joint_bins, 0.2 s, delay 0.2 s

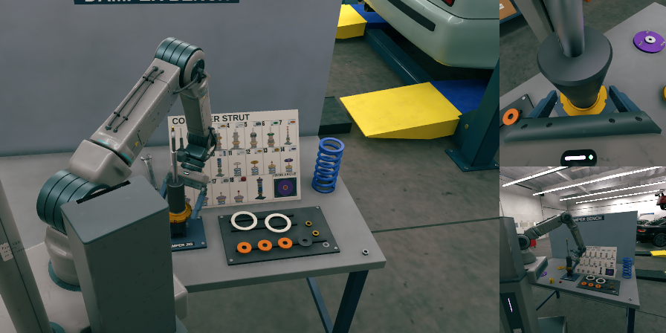R joints 67 60 8 98 -7 67 5, 230 -312 106, -35 61 -71, 86 50 0, 101. Torso joints 589. Base. Camera -647 177 1053, 60 -51 -62, -61 -79 6

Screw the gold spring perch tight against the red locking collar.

109 124 128 142 91 117 115 233 129 128 128 128
